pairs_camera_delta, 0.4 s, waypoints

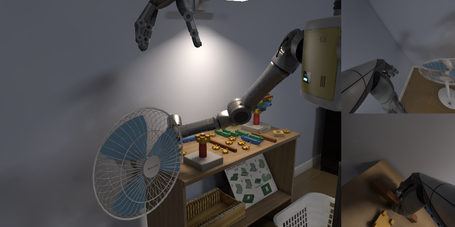R -12 222 1540, 21 91 36, -58 -18 80, 13, tips 16 37 134, 25 66 136, 7 65 135, -11 44 68. L 0 -161 602, 5 97 26, 100 -4 -3, 104, tips 9 10 133, 25 -112 135, 6 -113 135, -11 -113 131. Base. Camera 629, -5 -97 -26

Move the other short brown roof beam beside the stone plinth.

R: position x=+4 y=-28 z=-6 rotation rx=-0.2 ry=-4.4 rz=-1.3 grip=-12 thumb thumb_x=+2 thumb_y=+21 thumb_z=-8 index index_x=-2 index_y=-11 index_z=-4 middle middle_x=-1 middle_y=-11 middle_z=-5 ring ring_x=+0 ring_y=+1 ring_z=-5 | L: position x=+0 y=+0 z=+0 rotation rx=+0.0 ry=+0.0 rz=+0.0 | base forward=+0 left=+0 turn_left=+0.0
